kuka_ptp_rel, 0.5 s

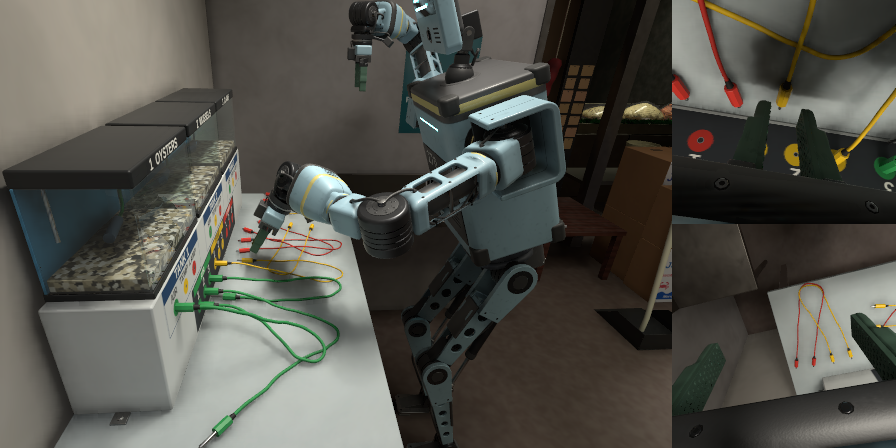R joints 23 126 34 119 -40 98 -136, 295 -316 401, 0 0 -100, 0 100 0, 110. L joints 89 31 -77 95 46 -78 61, 603 137 53, 49 -2 -87, 5 100 1, 24. Torso joints 456. Base. Camera 479 1061 545, -8 -90 -42, -100 7 3

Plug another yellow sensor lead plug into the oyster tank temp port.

L: PTP_REL {A1 -2.21, A2 -2.76, A3 -0.56, A4 -7.28, A5 -1.81, A6 4.39, A7 -1.88}
L: GRIP(19.5)
